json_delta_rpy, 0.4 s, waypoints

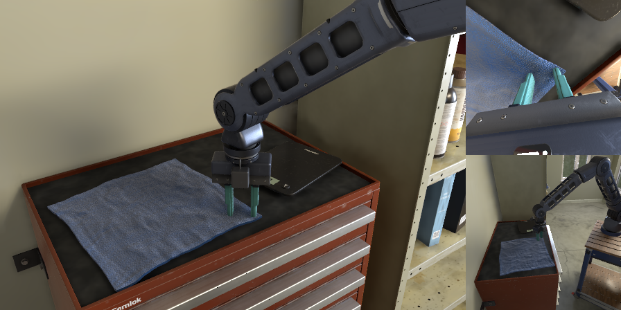R 612 548 978, 0 1 -100, -4 -100 -1, 36. Camera -139 513 1496, 88 6 -46, 6 -100 -2

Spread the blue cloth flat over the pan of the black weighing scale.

{"arm": {"position": {"x": 0.1, "y": 0.1, "z": -6.7}, "grip": 0.23}}
